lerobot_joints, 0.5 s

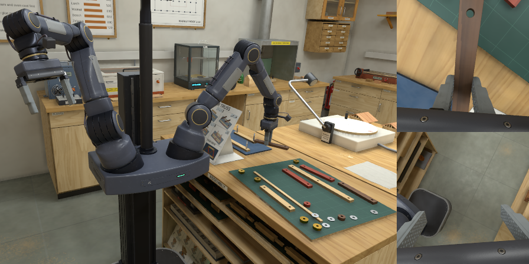R joints 25 -25 -7 95 2 89 -66, 254 -389 441, 35 20 -91, 50 -86 0, 110. L joints 64 19 -28 101 13 43 -73, 85 613 106, 1 0 -100, 41 -91 0, 25. Torso joints 590. Base. Camera 1176 -497 675, -80 50 -33, 52 85 4
{"right_j1.pos": 25.3, "right_j2.pos": -25.2, "right_j3.pos": -7.3, "right_j4.pos": 95.0, "right_j5.pos": 1.9, "right_j6.pos": 88.7, "right_j7.pos": -66.2, "right_grip.pos": 100, "left_j1.pos": 63.8, "left_j2.pos": 18.6, "left_j3.pos": -28.1, "left_j4.pos": 101.1, "left_j5.pos": 13.3, "left_j6.pos": 42.8, "left_j7.pos": -73.1, "left_grip.pos": 23, "t1.pos": 589.9, "forward.pos": 0.0, "left.pos": 0.0, "turn_left.pos": 0.0}

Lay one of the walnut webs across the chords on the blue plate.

{"right_j1.pos": 25.3, "right_j2.pos": -25.2, "right_j3.pos": -7.3, "right_j4.pos": 95.0, "right_j5.pos": 1.9, "right_j6.pos": 88.7, "right_j7.pos": -66.2, "right_grip.pos": 100, "left_j1.pos": 84.4, "left_j2.pos": 21.3, "left_j3.pos": -29.8, "left_j4.pos": 95.1, "left_j5.pos": 23.6, "left_j6.pos": 49.3, "left_j7.pos": -88.9, "left_grip.pos": 12, "t1.pos": 589.9, "forward.pos": 0.1, "left.pos": 0.0, "turn_left.pos": 0.0}
